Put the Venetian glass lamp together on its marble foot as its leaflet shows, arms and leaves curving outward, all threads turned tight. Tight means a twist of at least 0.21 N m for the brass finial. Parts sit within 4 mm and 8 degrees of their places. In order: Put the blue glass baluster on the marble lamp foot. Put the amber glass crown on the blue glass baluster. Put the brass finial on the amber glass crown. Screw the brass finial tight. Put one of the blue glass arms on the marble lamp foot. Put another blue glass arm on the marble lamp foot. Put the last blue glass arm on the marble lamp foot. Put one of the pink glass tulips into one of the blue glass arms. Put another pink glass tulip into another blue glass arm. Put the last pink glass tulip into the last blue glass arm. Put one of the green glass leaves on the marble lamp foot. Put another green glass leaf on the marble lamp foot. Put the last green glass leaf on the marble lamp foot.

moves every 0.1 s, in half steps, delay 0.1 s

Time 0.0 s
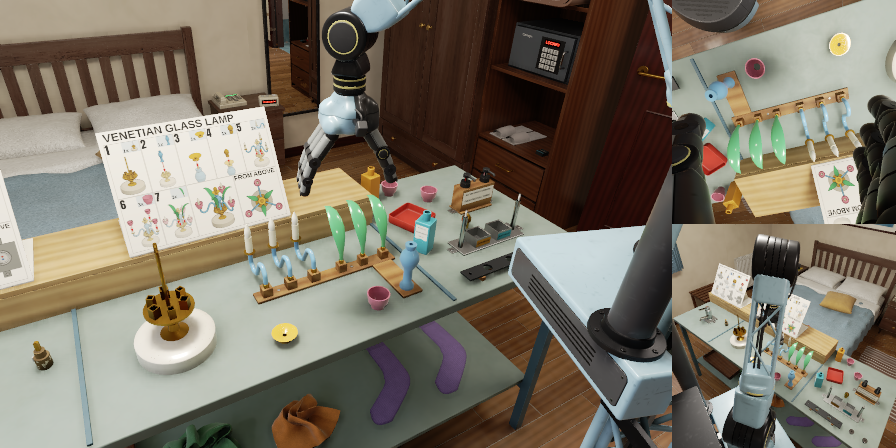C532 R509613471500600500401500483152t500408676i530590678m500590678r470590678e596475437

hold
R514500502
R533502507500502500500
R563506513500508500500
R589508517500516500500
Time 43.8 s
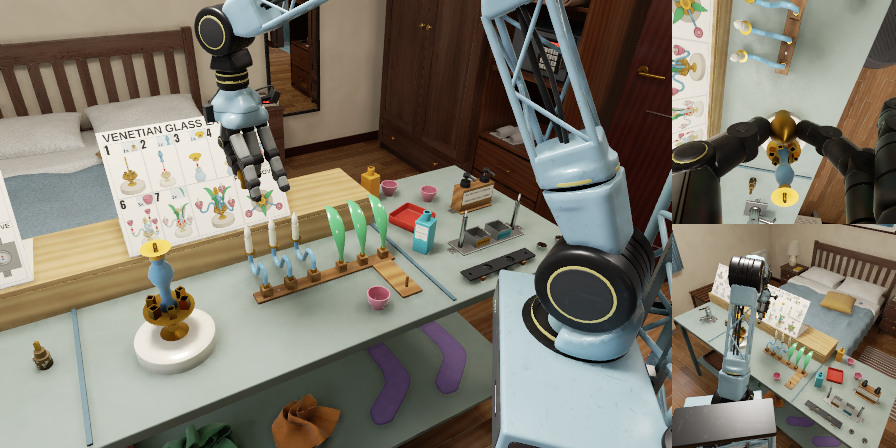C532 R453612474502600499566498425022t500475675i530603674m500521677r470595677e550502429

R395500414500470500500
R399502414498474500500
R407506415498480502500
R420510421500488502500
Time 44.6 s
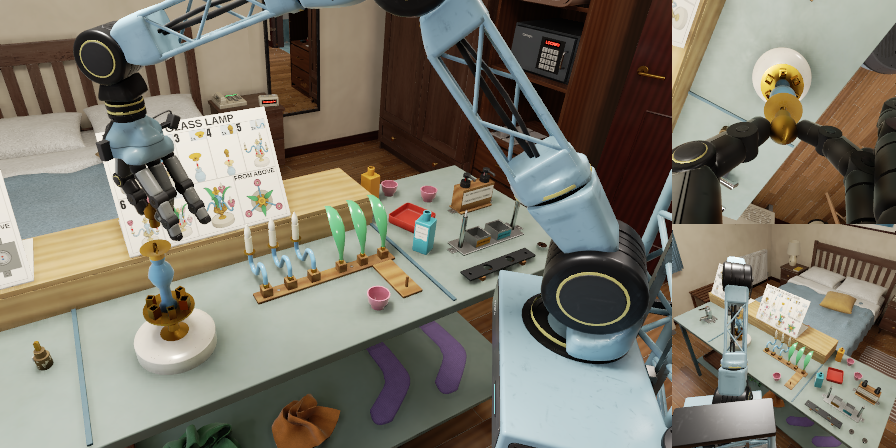C532 R418616442502600500585498447022t500475675i530603674m500521677r470595677e527515425

R500520498
R500506500498500500500
hold
hold
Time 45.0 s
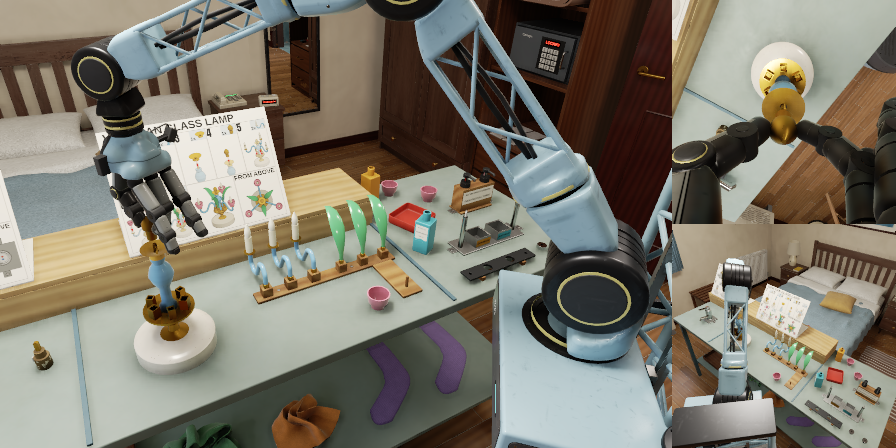C532 R417620440502600500585498447022t500475675i530603674m500521677r470595677e525516425

hold
hold
R500504502
R500510502498500500500
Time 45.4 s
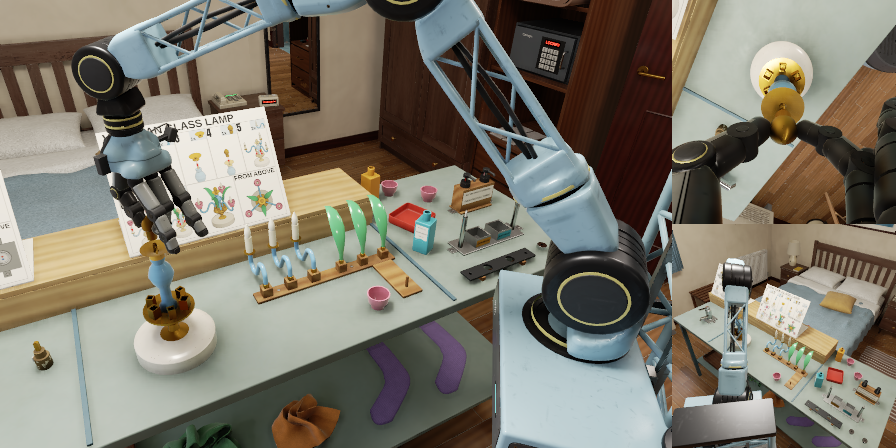C532 R417620440502600499585498447022t500475675i530603674m500521677r470595677e525516425

R500512502
R500508502
R502508502
R502510500
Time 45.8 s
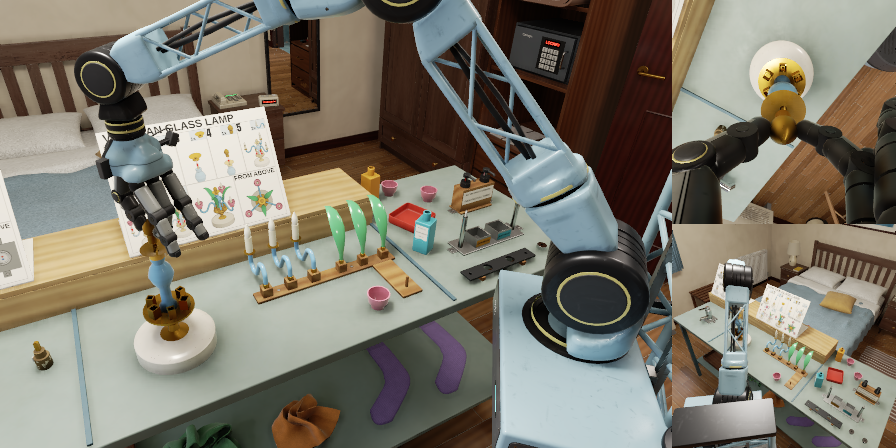C532 R417623440502600498585498447022t500475675i530603674m500521677r470595677e525516426

R500512500
R500510500
R500506500500500498500
hold
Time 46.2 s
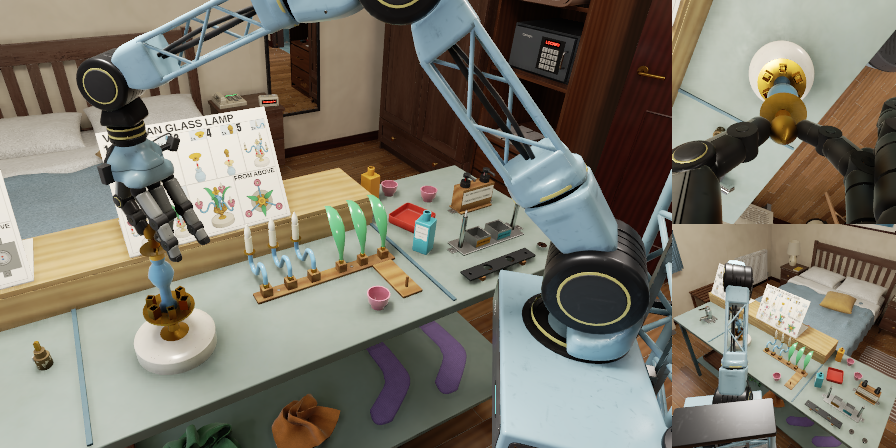C532 R417625440502600498585498447022t500475675i530603674m500521677r470595677e524517426

hold
hold
R500502500
R500506500500500502500t500511497m500484494
R500508500
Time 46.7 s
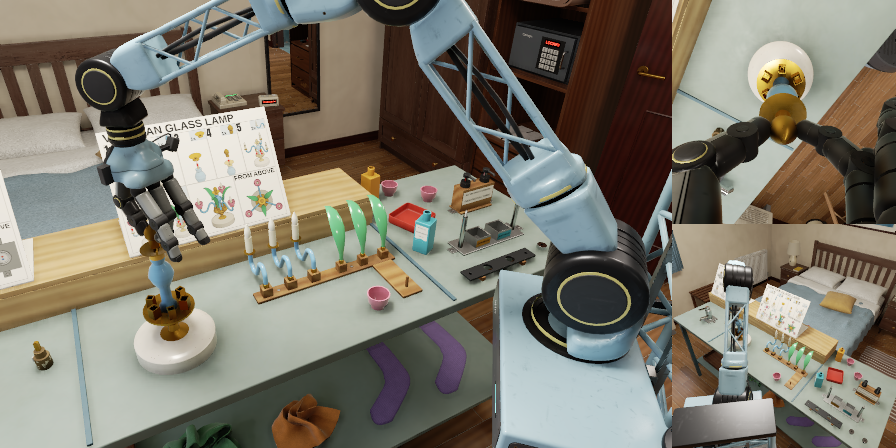C532 R417625440503600498585497447022t500475675i530603674m500521677r470595677e524518426

R502506500500504500500
R500502500500526500500
R500500500502552500500
R500498500502574500500
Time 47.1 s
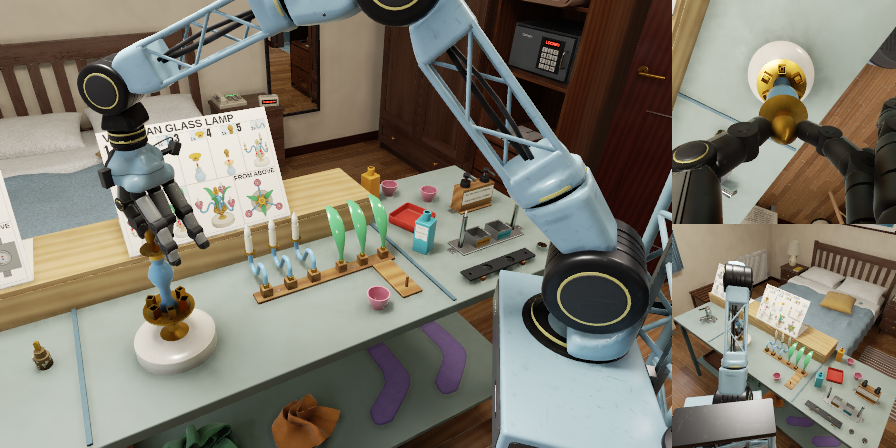C532 R417627440502600498583497445022t500476675i530603674m500521677r470595677e524517426

R500498500502586500500
R500498500502592500500e493494463
R500498498502594500500
R500500498502594498500
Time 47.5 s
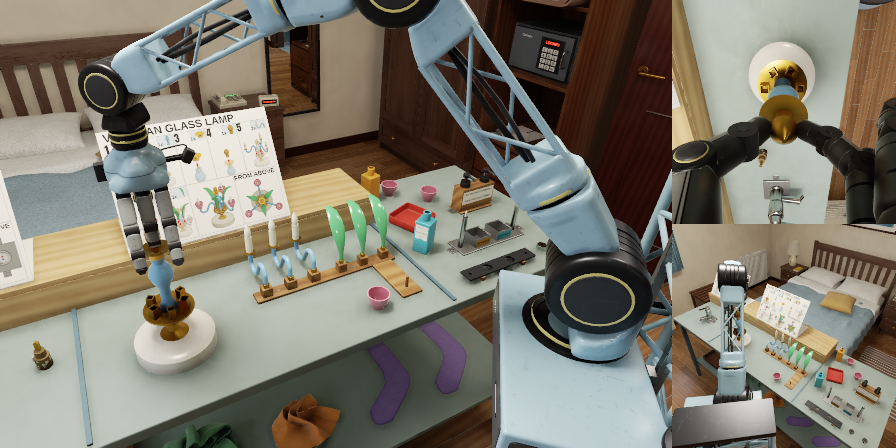C532 R417627440501600498534498406022t500476675i530603674m500522677r470595677e522516420

R500498500502592498500
R498498498502592500500
R500498498502592500500
R500498500502592500500
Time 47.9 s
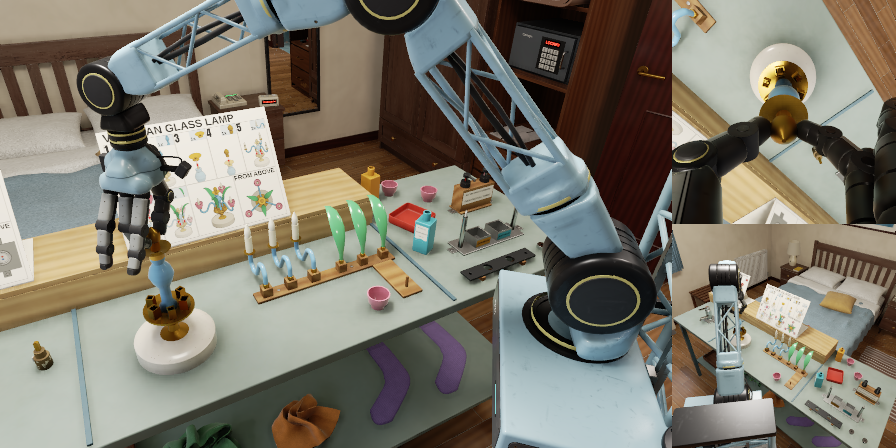C532 R417627440501600499467499406022t500476675i530603674m500521677r470595677e521516414

R498498500502594500500
R500498500502594500500
R500498500502592500500
R500498500502592500500e491502463
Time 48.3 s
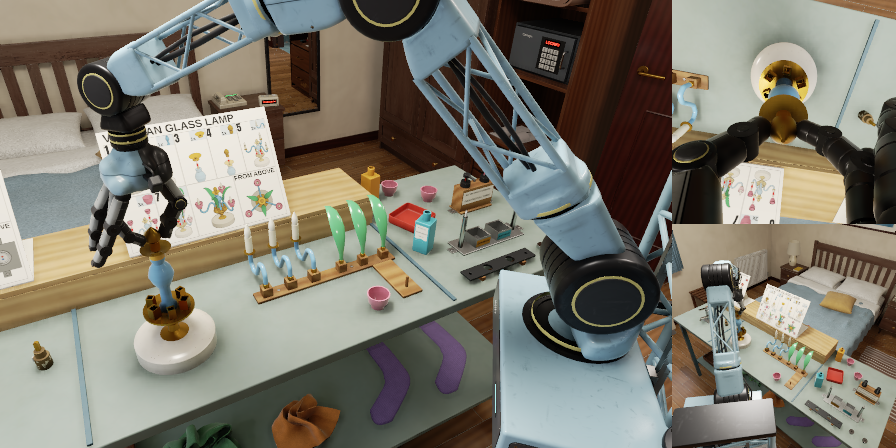C532 R417627440501600499419500441022t500475676i530603674m500521677r470595677e519516408

R500498500502594502500
R500498500502594502500
R500498500500592500500
R500498500500592500500
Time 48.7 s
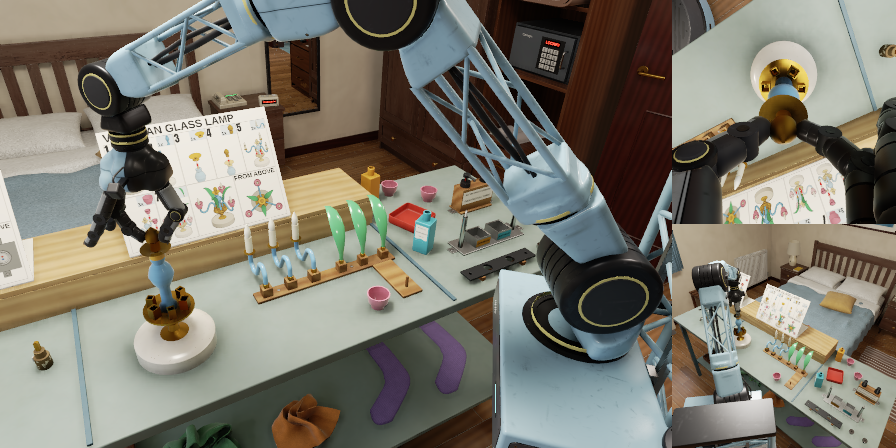C532 R417627440500600500400500506022t500475676i530603674m500521677r470595677e518517401

R500498500500592500500
R500498500500594500500
R500498500500594500500
R502498500500592500500e489512463
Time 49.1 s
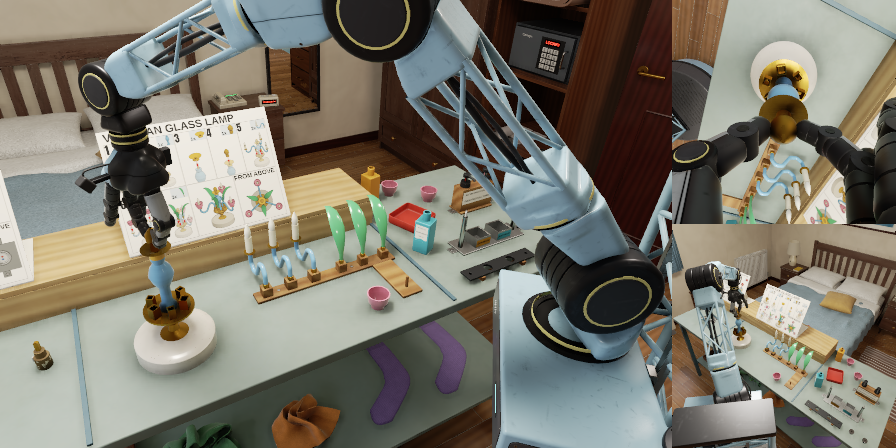C532 R417627440500600500432500573022t500475676i530603674m500521677r470595677e516518395

R502498500500592500500
R500498500500592500500
R502498500500594500500
R502498500500594500500
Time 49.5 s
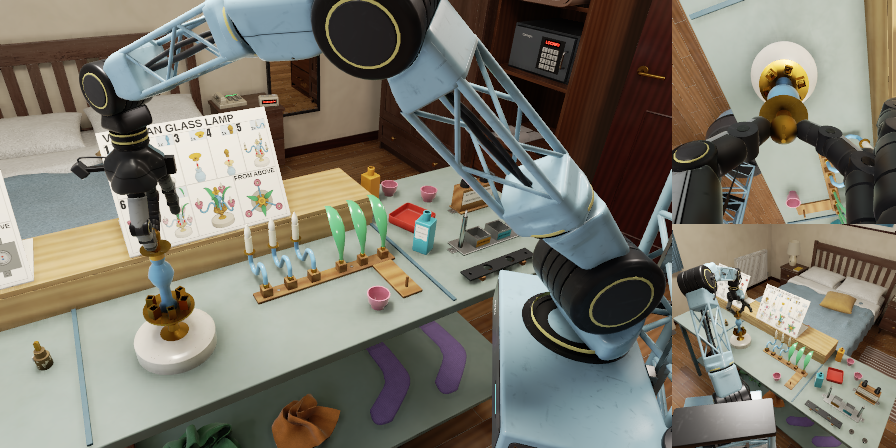C532 R417627441500600500493500600022t500475676i530603674m500521677r470595677e513521388

R502498500500592500500
R502498500500592500500
R502498500500592500500
R502498500500594500500e485520464
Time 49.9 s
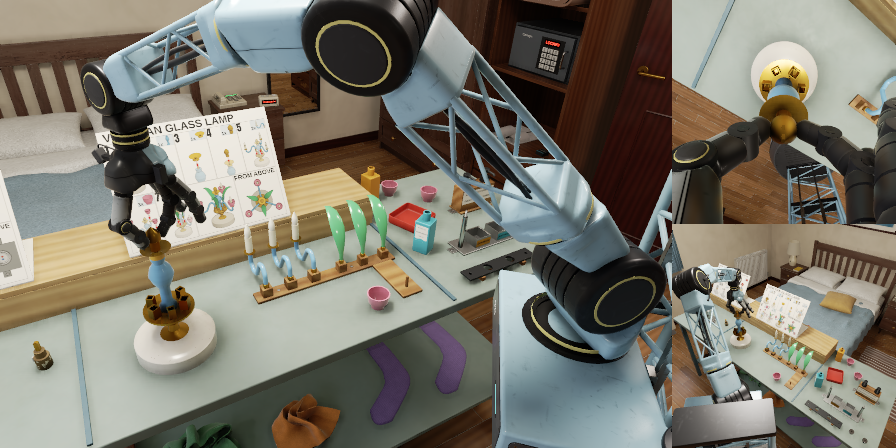C532 R417627441500600500551500586022t500475676i530603674m500521677r470595677e511523382

R502498500500592500500
R502498500500580500500
R502498500500566500500
R500498500500538500500
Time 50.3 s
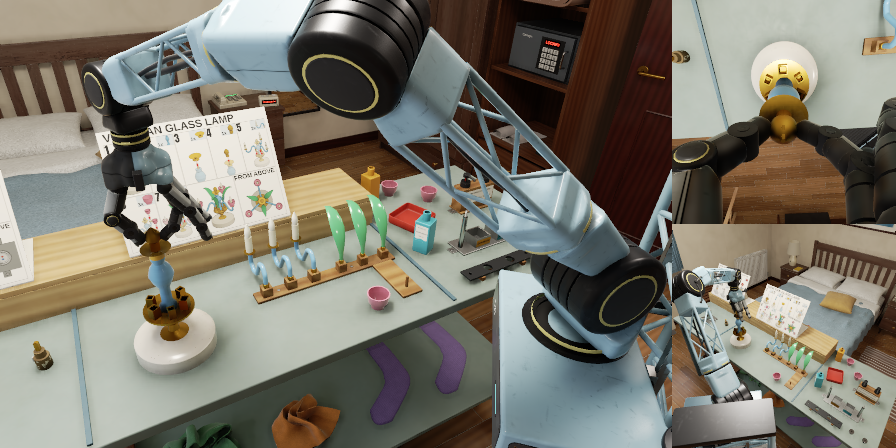C532 R417627441499600500595501530022t500475676i530603674m500521677r470595677e508527375

R500498500500514500500
hold
hold
Rt500509497i500504497m500488496
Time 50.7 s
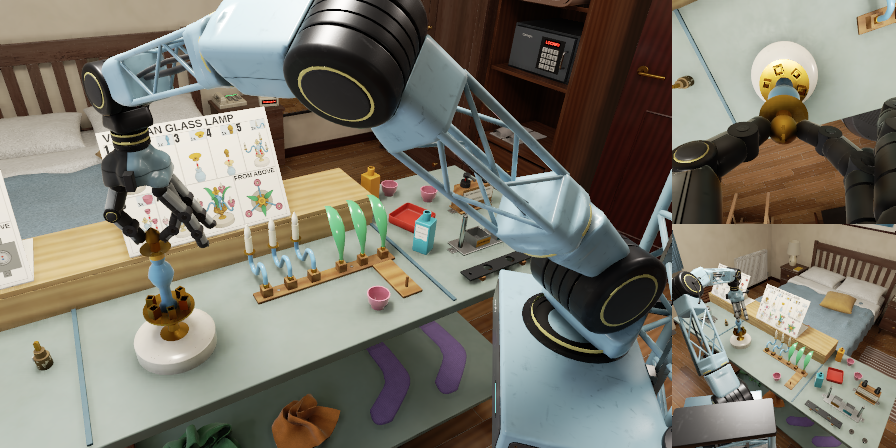C532 R417627441499600500599501512022t500475676i530603674m500521677r470595677e507528374

R502498500500500500500t500503499i500502499m500496499
Rt500499500i500501500m500501500
R502498500500496500500
R500498500500474500500m500501500
R500500500500448500500t500499500i500499500
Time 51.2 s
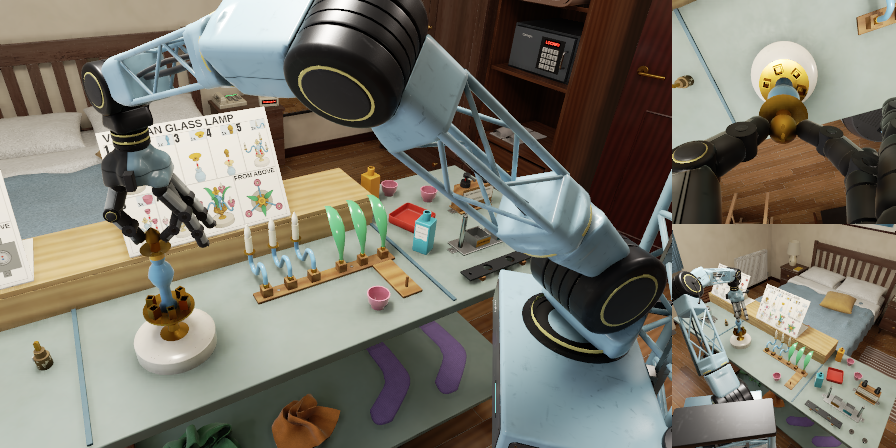C532 R417627440499600500599501513025t500474676i530602674m500523678r470595677e507528374

R500500502500426500500t500497500i500504498m500503500r500506497
R500498502500412500500t500493500i500510493m500507500r500514493e512484525
R500498502500408500500i500515490m500507500r500518489
R500500500500408500500t500496500i500513491r500516490
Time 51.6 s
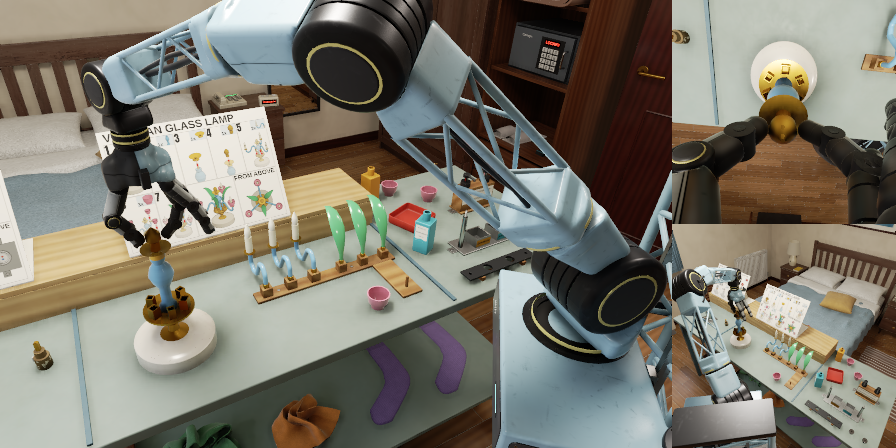C532 R417627441500600500581500559032t500471676i530606671m500526678r470601674e509525379

R500500500500408500500t500499500i500512491r500515489
R500500500500406500500r500511491
R500498498500406500500i500505495r500507494
R502498500500408500500i500503497r500504496
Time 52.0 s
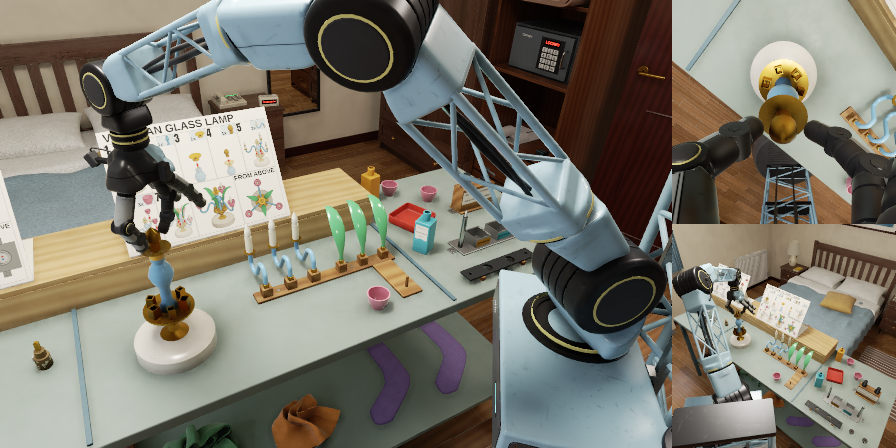C532 R417627441500600500534500594040t500467676i530620661m500531678r470619662e512522385

R500500500500408500500
R500500500500406500500
R500500500500406500500i500501499r500501499e508492525
R500498500500408498500
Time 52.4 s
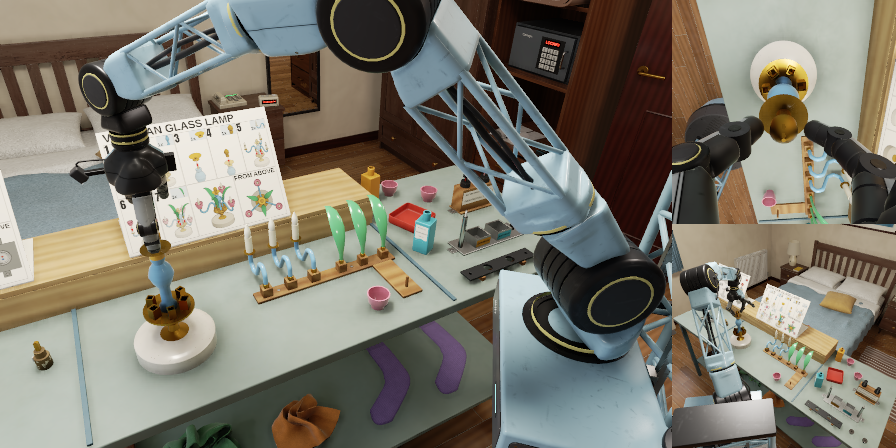C532 R417627440500600500458500591040t500467676i530624658m500531678r470624657e515519392

R500498498500408498500
R500500500500408500500
R500500502498408500500
R500500500498408500500
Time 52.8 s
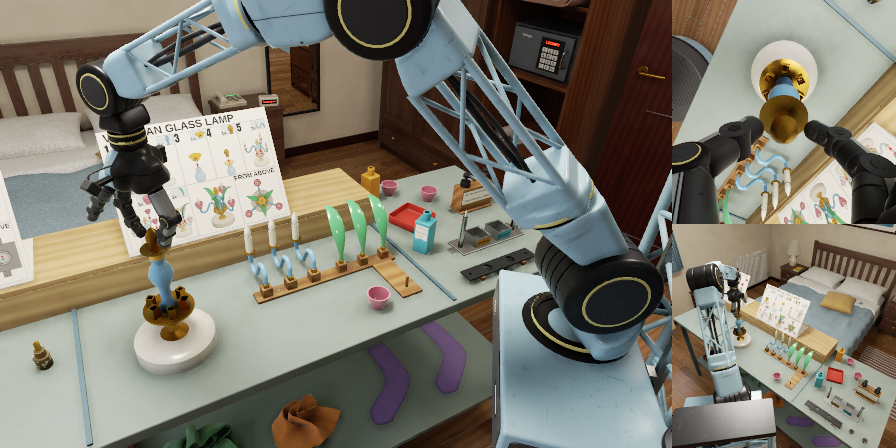C532 R417627440500600501410500544040t500467676i530624657m500531678r470624657e517517398

R500500500500408500500
R502500500500408500500
R502498500500408498500
R500500500500408498500
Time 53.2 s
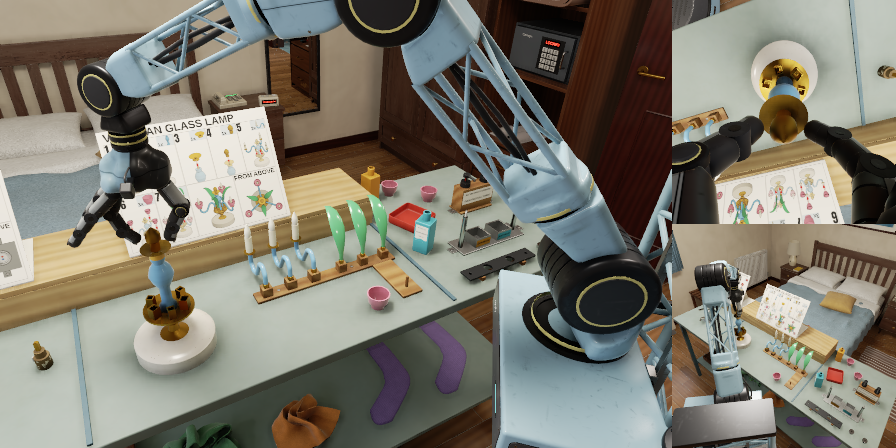C532 R417627440500600500403500477040t500467676i530625657m500531678r470624657e519516404

R500500500498406500500e507498523
R502500500498406500500
R502500500500408500500
R500500500500408500500
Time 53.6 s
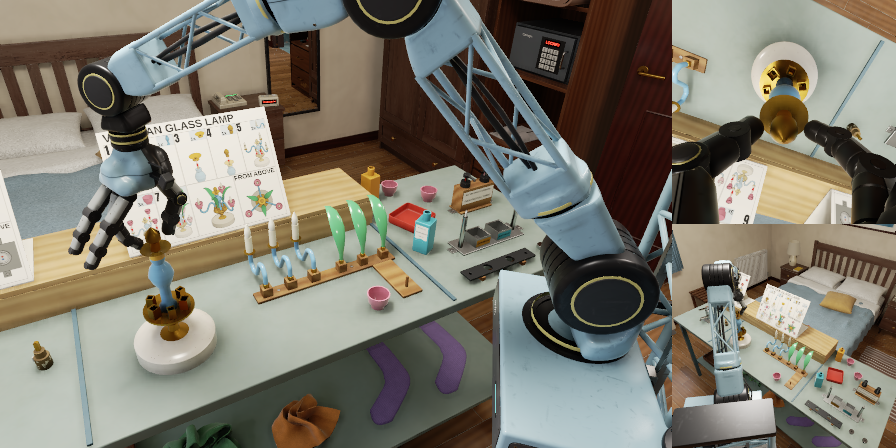C532 R417627440500600500439500421040t500467676i530625657m500531678r470624657e521516410

R500500500500408500500
R500500502500408500500
R500500502500408500500
R500500502500408500500
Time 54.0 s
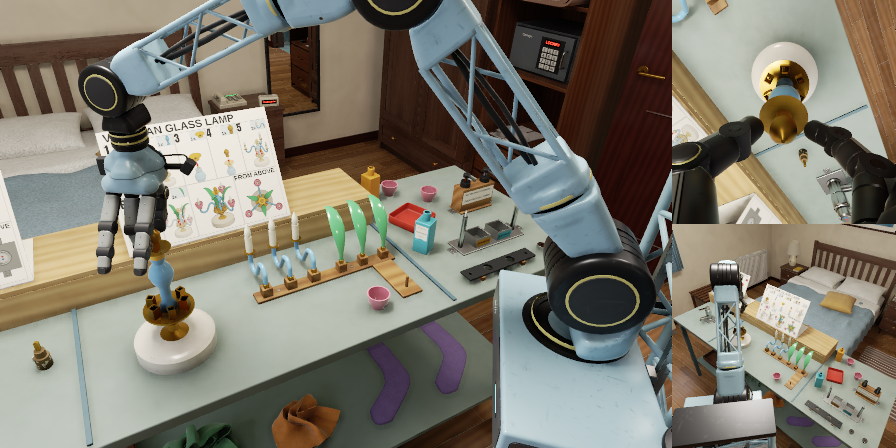C532 R417627440500600501503501400040t500467676i530625657m500531678r470624657e523515416

R502500500500408500500
R502500500500410500500
R500500500500418500500
R500498500500434500500
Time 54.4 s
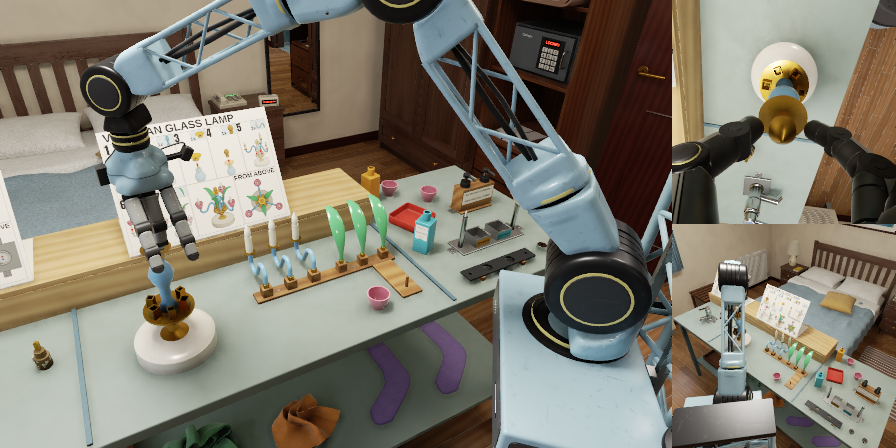C532 R417627440500600501565501424040t500467676i530625657m500531678r470624657e525515422

R500498500500462500500
hold
hold
hold
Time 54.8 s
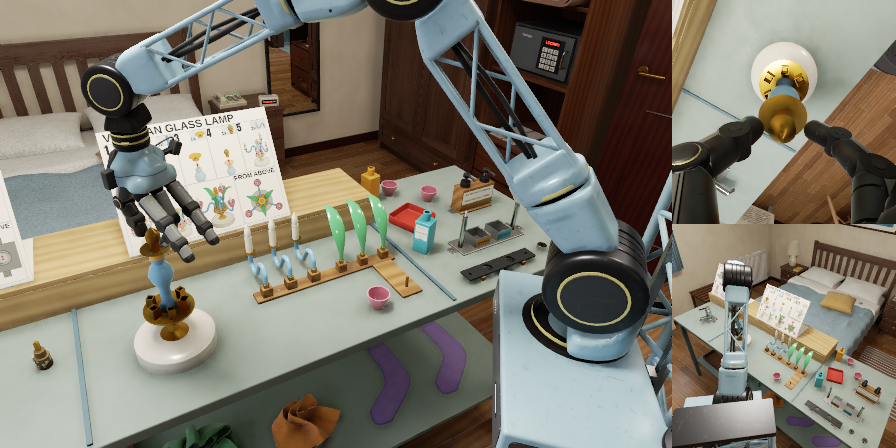C532 R417627440499600501585501448040t500467676i530625657m500531678r470624657e525516426

R500502502t500504500m500497501
R500502502498502498500t500508500m500494501
Rt500510500m500491500
R498500500500504500500t500505500m500489500
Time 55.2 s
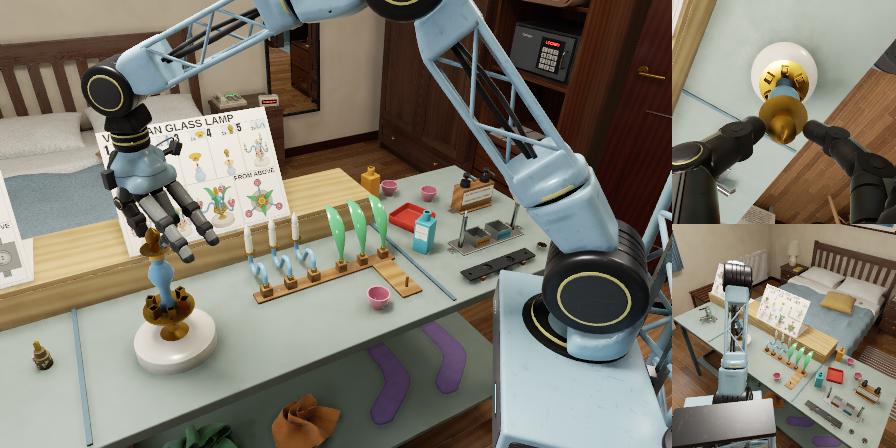C532 R417627440500600501585501447037t500469676i530625657m500530678r470624657e525516426

R500500498500524500500m500494500
R502500498500550500500t500503499m500497499
R500500500500574500500t500508497i500496504m500491496r500498502e493494469
R500500500500588500500t500513495i500493506m500484493r500495504
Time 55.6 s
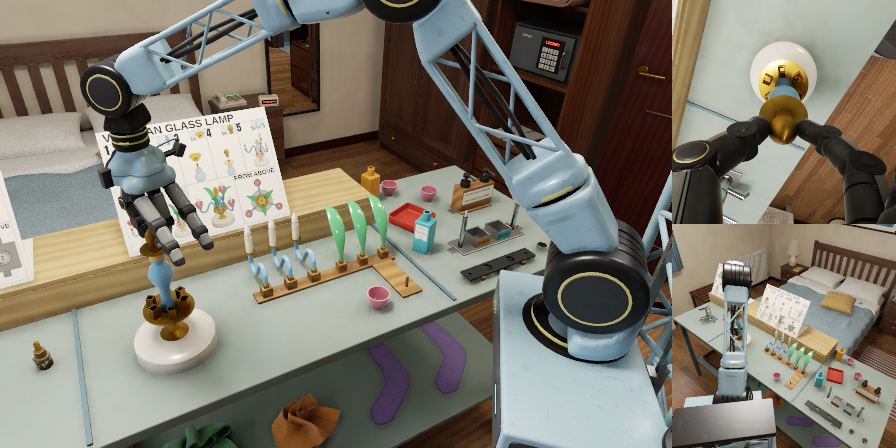C532 R417627440500600500574500433025t500474676i530625657m500522679r470624657e524516424

R498500498500594500500t500514495i500493506m500481492r500492506
R498498500500594500500i500492506r500492506
R498498500500592498500i500492506m500482493r500492506
R498498498502592498500i500492506r500492505
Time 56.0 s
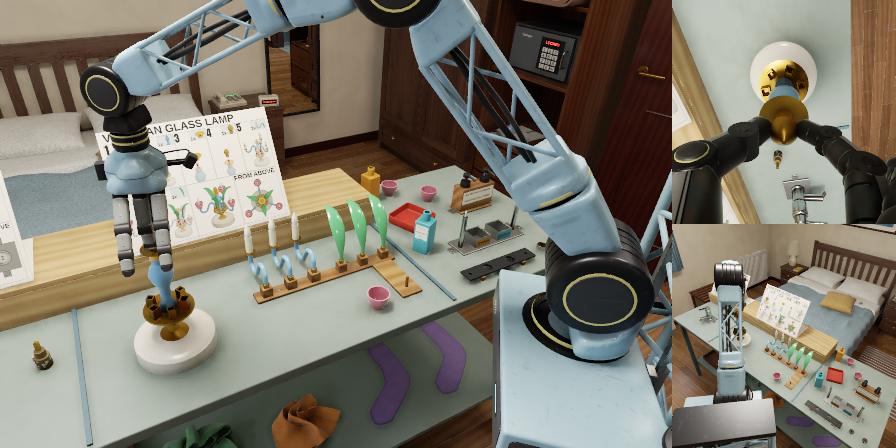C532 R417627440500600500517499401022t500476675i530617663m500521678r470617662e523516418

R498500498502594500500i500492505r500492505
R498498500502594500500i500492505r500493505
R498498500500592500500i500492505r500495504
R498500500500592500500i500492504r500494504
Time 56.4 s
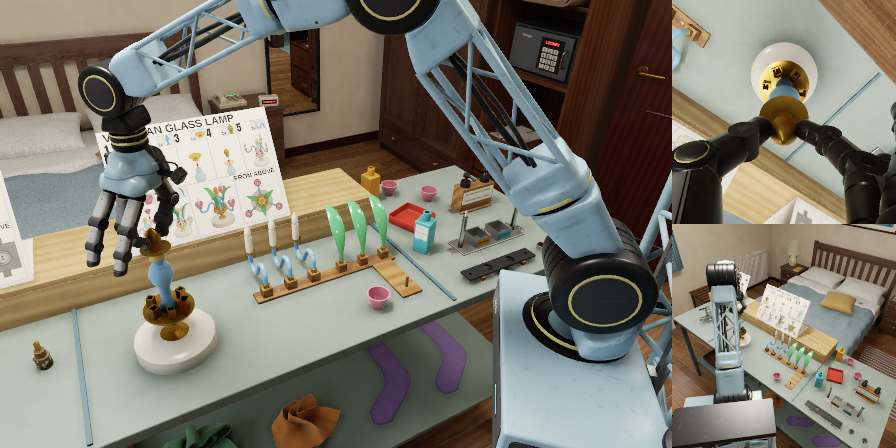C532 R417627440501600500450500413022t500476676i530607670m500521678r470608669e520516412

R498498500502592500500r500492504e491502465
R498498500502594500500i500496502r500492504
R498498500502594500500i500495502r500493504
R500498502502592500500
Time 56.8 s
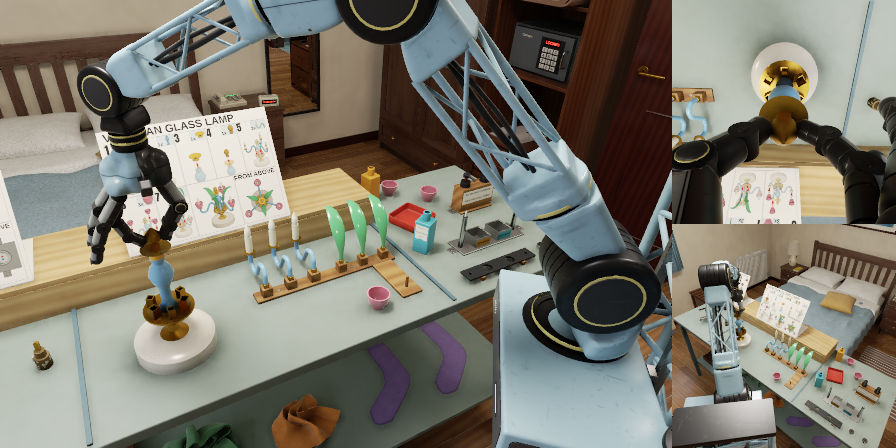C532 R417627440501600500407501464022t500476676i530599674m500521678r470599673e519516406

R500498502502592500500
R500498502500594500500
R500498502500594500500
R500498502502592500500e489510465
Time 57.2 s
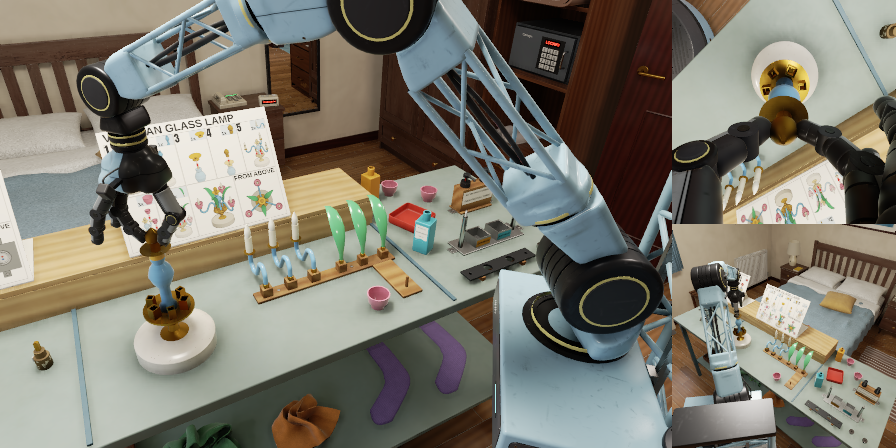C532 R417627440501600500405501531022t500476676i530595676m500521678r470595676e517517400

R500498502502592500500
R500498502500594500500
R502498502500594502500
R502498502502592500500
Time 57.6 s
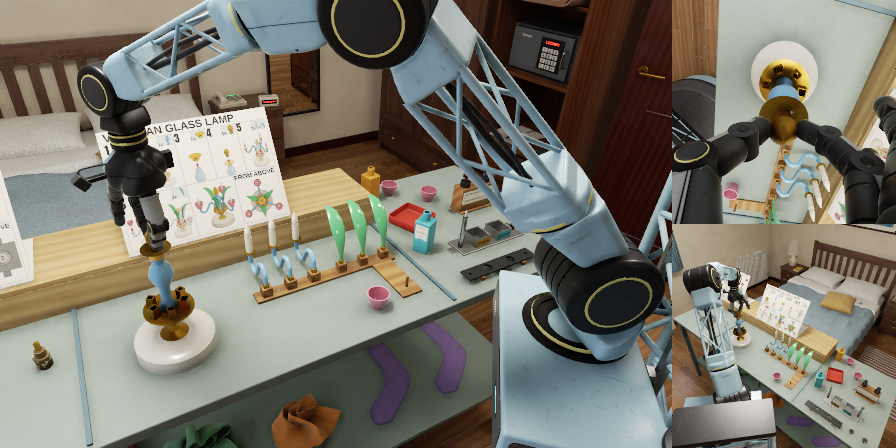C532 R417627440501600499446501584022t500476676i530595676m500521678r470595676e514519393

R502498502500592500500e487512466
R502498502500594500500
R502498502500594500500
R502498502500594500500
